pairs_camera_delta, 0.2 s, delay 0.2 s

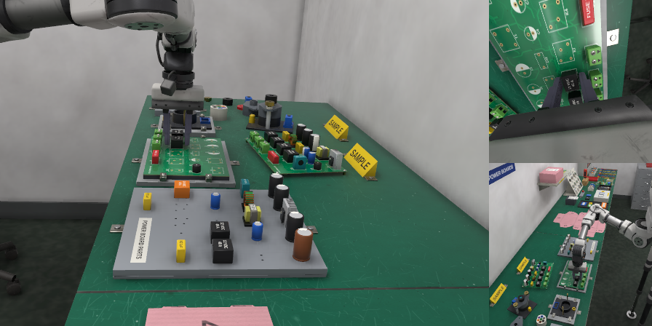R -152 -54 1058, -7 94 34, -99 -2 -13, 33. Base. Camera 342, 7 -94 -34

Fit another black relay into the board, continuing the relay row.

position x=+2 y=-13 z=-6 rotation rx=+0.0 ry=-0.1 rz=+0.0 grip=+8 | base forward=+0 left=+0 turn_left=+0.0
